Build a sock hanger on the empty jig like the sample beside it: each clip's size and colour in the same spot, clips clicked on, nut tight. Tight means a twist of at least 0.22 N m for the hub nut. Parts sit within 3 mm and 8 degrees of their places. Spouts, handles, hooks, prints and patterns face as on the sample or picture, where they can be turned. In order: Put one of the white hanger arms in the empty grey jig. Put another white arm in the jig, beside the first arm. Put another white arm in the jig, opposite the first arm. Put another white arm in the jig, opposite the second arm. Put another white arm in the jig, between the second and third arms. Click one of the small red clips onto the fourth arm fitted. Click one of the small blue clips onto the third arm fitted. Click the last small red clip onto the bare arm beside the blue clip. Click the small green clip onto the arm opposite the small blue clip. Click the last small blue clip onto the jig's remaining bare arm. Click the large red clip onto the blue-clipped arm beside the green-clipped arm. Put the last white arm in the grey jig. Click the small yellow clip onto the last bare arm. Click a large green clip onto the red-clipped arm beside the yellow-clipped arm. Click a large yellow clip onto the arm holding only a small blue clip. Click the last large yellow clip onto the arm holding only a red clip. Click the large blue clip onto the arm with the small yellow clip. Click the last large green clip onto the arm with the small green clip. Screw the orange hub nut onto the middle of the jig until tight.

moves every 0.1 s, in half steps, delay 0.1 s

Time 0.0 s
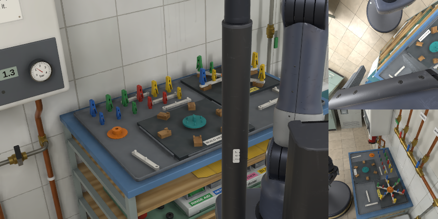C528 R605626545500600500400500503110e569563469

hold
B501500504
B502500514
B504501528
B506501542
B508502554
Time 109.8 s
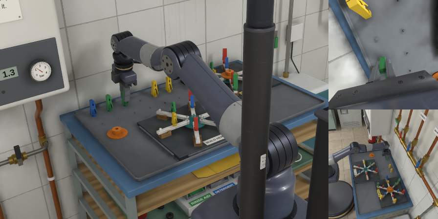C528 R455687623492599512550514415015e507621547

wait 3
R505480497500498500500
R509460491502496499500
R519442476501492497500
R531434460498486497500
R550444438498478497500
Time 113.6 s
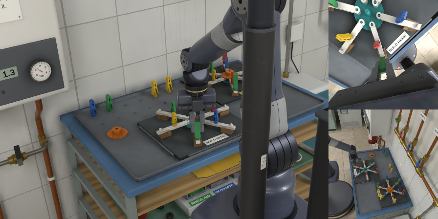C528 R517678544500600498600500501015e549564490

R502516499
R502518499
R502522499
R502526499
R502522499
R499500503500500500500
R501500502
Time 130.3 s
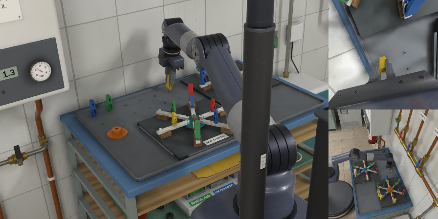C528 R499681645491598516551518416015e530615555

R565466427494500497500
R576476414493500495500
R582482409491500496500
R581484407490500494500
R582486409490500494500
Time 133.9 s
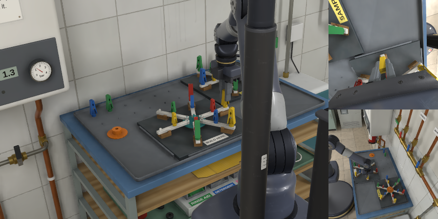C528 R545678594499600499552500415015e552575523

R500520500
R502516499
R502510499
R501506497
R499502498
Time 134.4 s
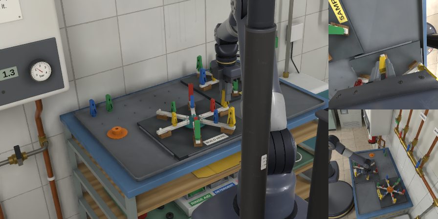C528 R545678594498600499552500415015e552575523

hold
hold
hold
R500500500
hold
hold
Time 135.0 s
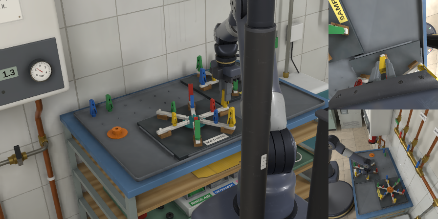C528 R545678594499600499552500415015e552575523

hold
R501500497500500500512
hold
hold
hold
R500492500
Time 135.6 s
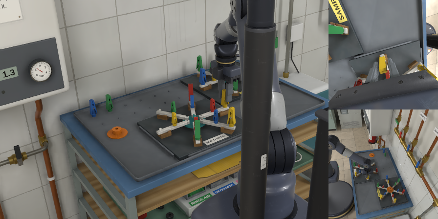C528 R545678594499600499552500415027e552575523

R502476499
R495458498
R479440500
R454442503503500501500
R417468507504502503500
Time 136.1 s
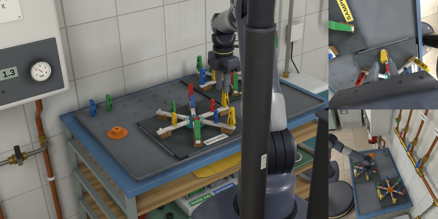C528 R540667594499600500552500415027e550573518

R388494509504500503506
R377508509506500503500
R376510507506500503512
R377510509506500503500
R378508510507500505508
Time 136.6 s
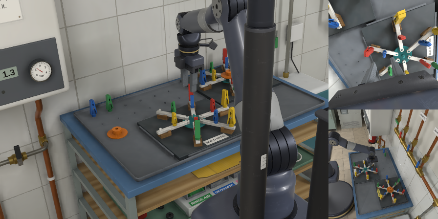C528 R507668597497600505552506415042e538577522

R377508509507500505500
R379508508507502505500
R377510509507500505500
R380510510507500505500
R377508509507500505500
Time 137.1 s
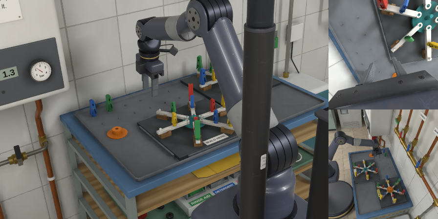C528 R473670600493599511551513415050e522585526

R377508509507500505500
R380508510505500504500
R384508509505500504500
R392508507505500504500
R407504506505500504500
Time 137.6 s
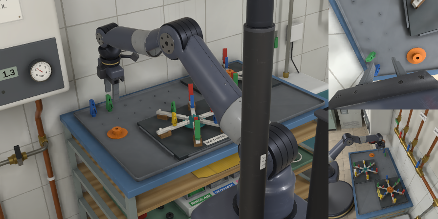C528 R440673603490598516550518416050e503603532

R428502506504500503500
R450502505
R476502502
hold
R504496500501500502500
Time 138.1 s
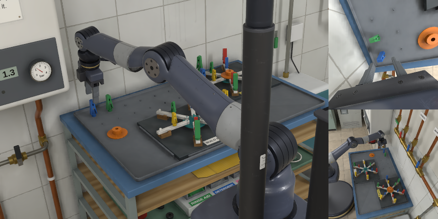C528 R428674603490598517550520416050e496617534

hold
hold
R500518504
R499540507
R498550508
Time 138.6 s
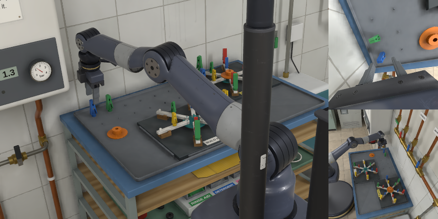C528 R428678604489598518550521416050e495618535

R498546508
R498534505
R502522503500500500460
R501510502500500500460
R503504501501500502460
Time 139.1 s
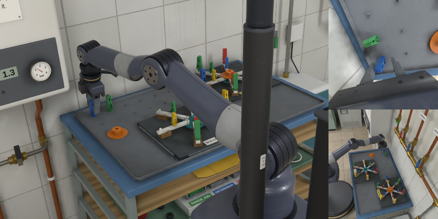C528 R427687606489598517550520416038e494623537

R502500499501500502462
hold
hold
hold
hold
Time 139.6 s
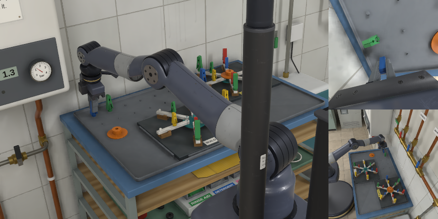C528 R427687606489598518550521416015e494622536

hold
hold
hold
R504496500
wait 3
R506480494
R514462488499500498500
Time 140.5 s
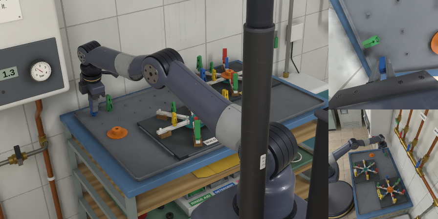C528 R428686606489598518550521416015e495621536

R536454471
R559460454496500497500
R582468438494500497500
R596480431490500494500
R604482424490500494500
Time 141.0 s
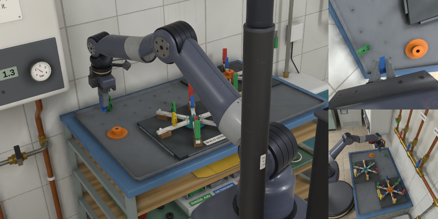C528 R445676593491599514550516415015e507595526

R602484425490500494500
R604484424489500492500
R602486425489500492500
R602484425489500492500
R599484427490500494500
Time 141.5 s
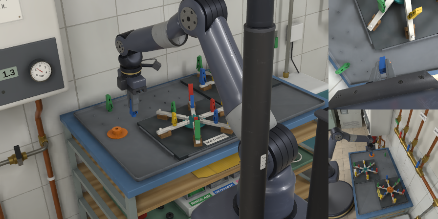C528 R472672573497600505551506414015e524576512

R588490435491500496500
R573498446494500497500
R549512464495500496500
R528522480496500497500
R512518493
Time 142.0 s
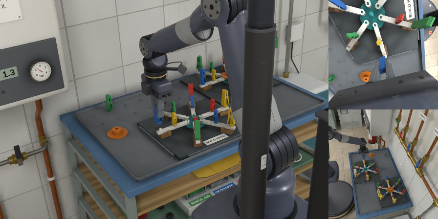C528 R488674560499600500551500414015e534570504

hold
R502500499
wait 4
R500500500
hold
hold
hold
R502502499
R502506499
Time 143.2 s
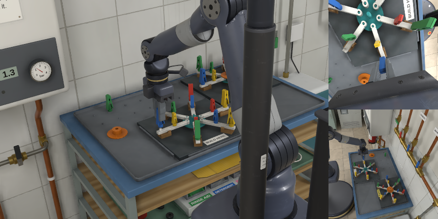C528 R488675560499600500551500414015e533570505

R502510499498498501500
R500510500
R501510502500500500500
R502508499
R502508499
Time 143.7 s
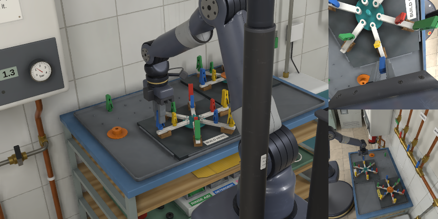C528 R488678560499600499552500414015e532571506

R502510499
R503510501
R502514499
R502518499
R502522499
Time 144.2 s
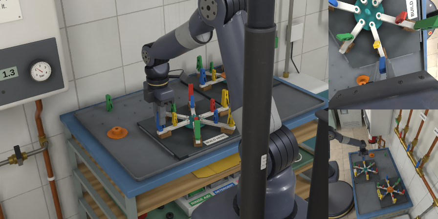C528 R488678560499600500552500414015e532571506

hold
R502516499
R502512499
R502506499
R502502499
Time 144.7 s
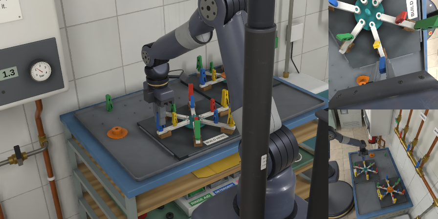C528 R488678560499600500552500414015e532571506

R502500499
hold
hold
R502500499500500500512
hold
hold
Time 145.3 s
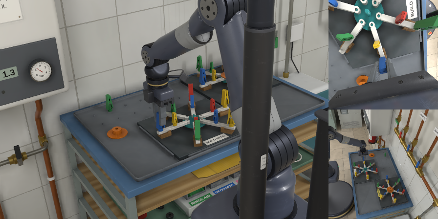C528 R488679560499600499552500414027e532571506

hold
R502488499
R502472499
R498454505
R491438512501500502500
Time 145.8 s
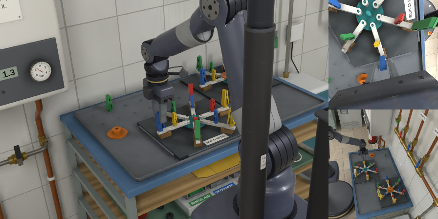C528 R488673560499600500552500414027e534570504

R471446534503500501503
R445476562504500503500
R429504583505500504509
R423514588506500503500
R421514589509500504504
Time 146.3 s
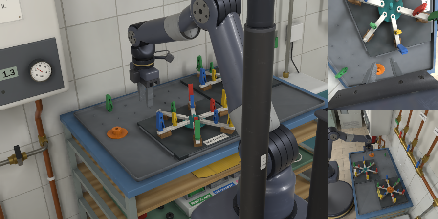C528 R473667577497600503552504414039e525577515

R421516589510500506500
R425516587509500504500
R425514587509500504500
R426514582507500505500
R436512574507500505500
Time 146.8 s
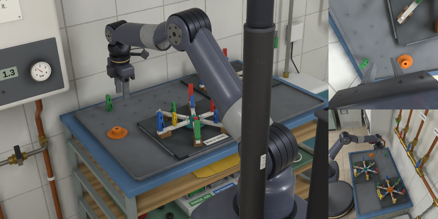C528 R452671601494599510551512415043e510597531

R446510564
R459508550504500503500
R472506532
R489500513
R499496503
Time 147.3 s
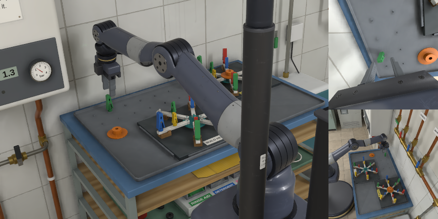C528 R442674613492599513551515415043e502617540

hold
hold
R501520502501500502500
R498542505
R499550507
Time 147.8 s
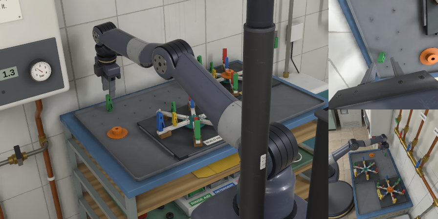C528 R442678613492599513551516416043e501618541

R498548505
R499534503
R499522503500500500460
R501510502500500500460
R503504501500500500461
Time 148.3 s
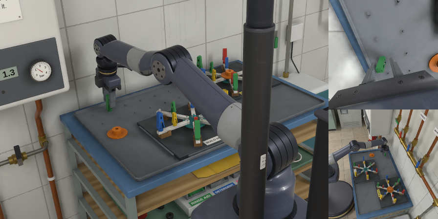C528 R441687615492599513551516416030e500622542

R502500499
hold
hold
R506478494501504502500
R515460490499510503500
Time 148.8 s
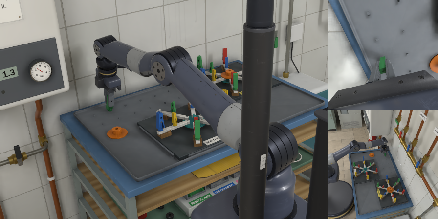C528 R441686614492599513550516415015e501621542

R542450477497524502500
R574456464491542500500
R600462454487560501500
R612472450485572502500
R613478449486576499500
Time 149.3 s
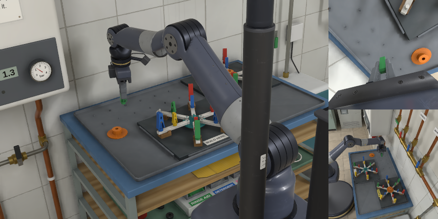C528 R461675605495600508509509401015e513597534

R614478446487576498500
R605482451489564497500
R591490459491552496500
R562508472494536497500
R534522483496520497500
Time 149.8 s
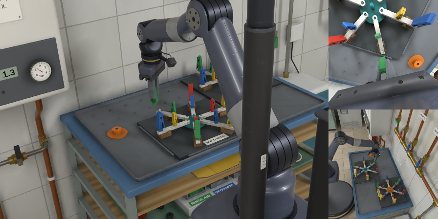C528 R486673593499600501456501410015e527582525

R516518491
hold
hold
hold
R500502500
R500504500
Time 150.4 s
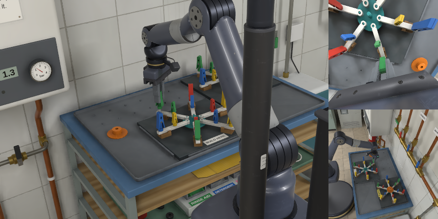C528 R488675592500600500453500412015e527582525

R500506500
R502508499
R502510499
R502510499
R502510499
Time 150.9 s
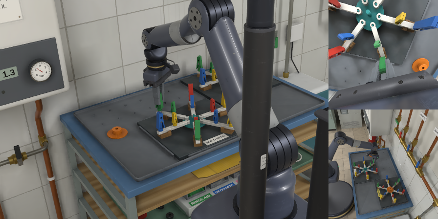C528 R488678593500600501453500412015e527583526

R502508499
R502514499
R502518499
R502522499
R502524499498500501500
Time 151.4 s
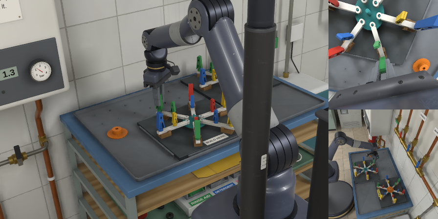C528 R488678593500600501453501412015e526583526

R501520497
R503514496
R503510496
R501504497
R501500497
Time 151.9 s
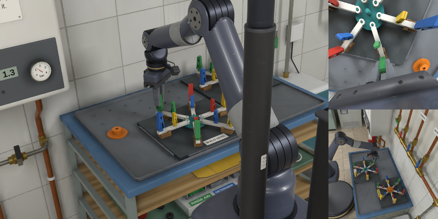C528 R488678593500600501453500412015e527583526

hold
hold
hold
R502500499500502500512
hold
hold
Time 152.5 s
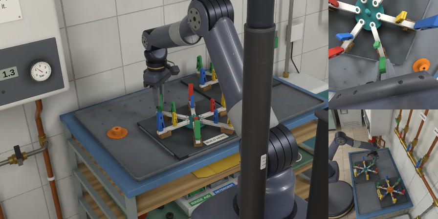C528 R488679593500600500452500412024e526583526

hold
R503488498
R503470498
R498446497501494502500
R489424492501488502500
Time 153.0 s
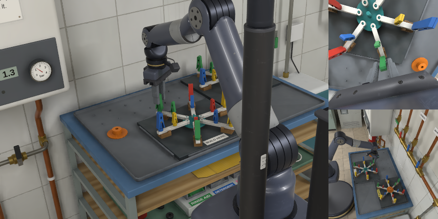C528 R487672592499600500453500411027e528581524

R466442480500476500511
R431490463500460500500
R408534450499448498515
R403552449500442500500
R408554450500442500500
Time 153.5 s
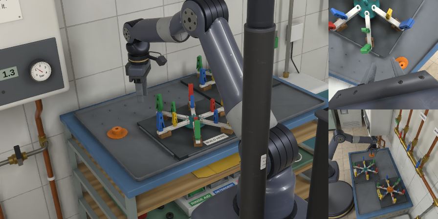C528 R468672583500600500491500400043e519583521

R419550453500450500500
R430544461500462500500
R447534470501474502500
R468522479501484502500
R488508491
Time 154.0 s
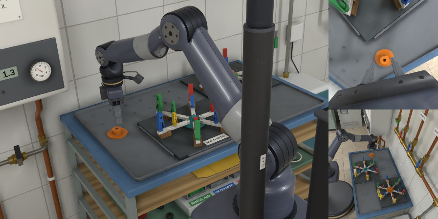C528 R451683573500600500523500403043e508589520

hold
hold
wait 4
R503498498
hold
hold
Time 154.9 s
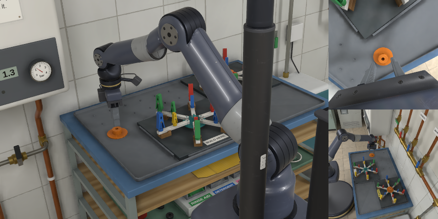C528 R451683573500600500524500403043e508589520

hold
R503514501
R503528501
R502536499
R502534499
R502526499
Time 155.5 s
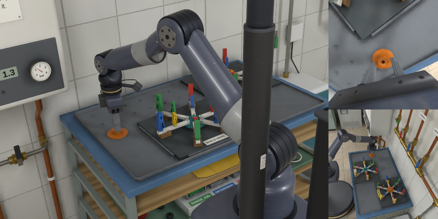C528 R451690573500600500524500403043e506592522

R502516499500500500460
R502506499500500500460
R503502498500500500461
hold
hold
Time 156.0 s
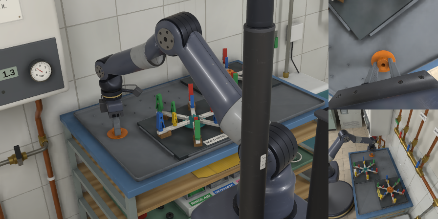C528 R451693573500600500524500403030e506593523

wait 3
R504480500500498500500
R509458500500492500500
R528434501500478500500
R552424503500464500500
R585432505500450500500
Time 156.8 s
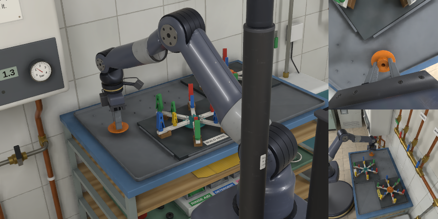C528 R455683574500600501535500406030e512586519

R613448506500438500500
R625458506500432500500
R625462506499428498500
R625462506499426498500
R625466506500426500500
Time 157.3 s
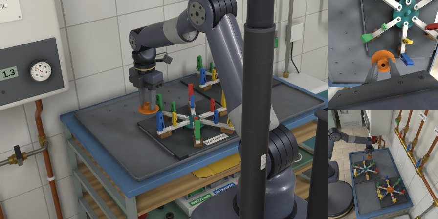C528 R486670575500600500583500444030e532573512

R626478508500428500500
R623494507501432497500
R591528504501446497500
R559558504500456500500
R527562503500472500500
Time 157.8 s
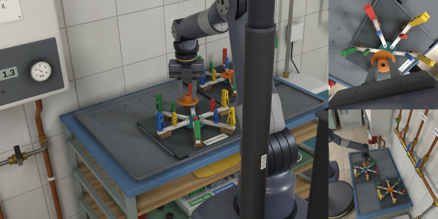C528 R515670577500600500600500499030e543570509

R509550500502484499500
R502528499502492499500
hold
hold
hold
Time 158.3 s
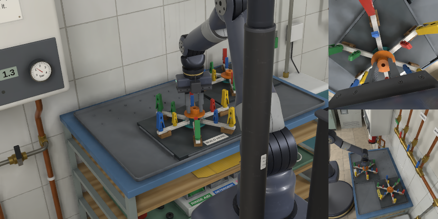C528 R517679577500600500599500511030e542571512

hold
hold
R499500498
R497500499
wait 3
R502500499498500501500
R503504496
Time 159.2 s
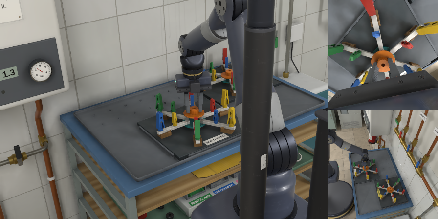C528 R516679577500600500599500511030e542571513

R503508498497500499500
R502508499
R500508500
R502508499
R502508499
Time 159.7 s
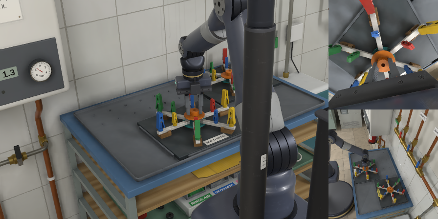C528 R517681577500600499599500511030e541572514

hold
hold
R502500499500546500500
R502500499499592498500
R502500499501608497500
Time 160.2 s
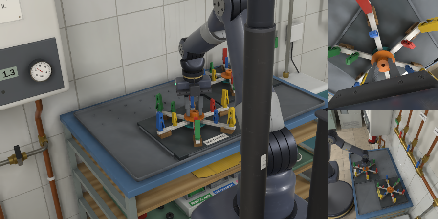C528 R517682577500600499599500487029e541572515

R502500499501610497500
R502500499499610498500
R502500499499608498500
R502500499498610497500
R502500499498610497500
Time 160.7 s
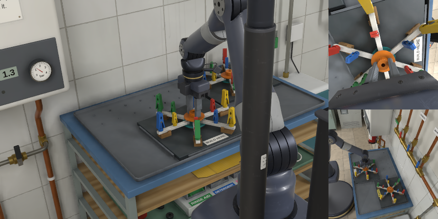C528 R517682577499600499540500408029e541572514

R502500499499612498500
R502500499499610498500
R502500499499610498500
R502500499498610497500
R502500499498612497500
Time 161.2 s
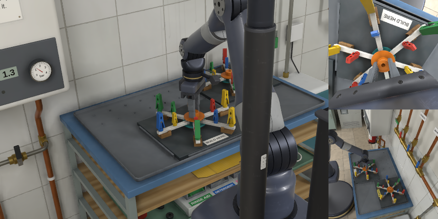C528 R517682577499600499441499419029e541572514

R502500499499610498500
R502500499499610498500
R502500499499610498500
R502500499499612498500
R502500499499610498500
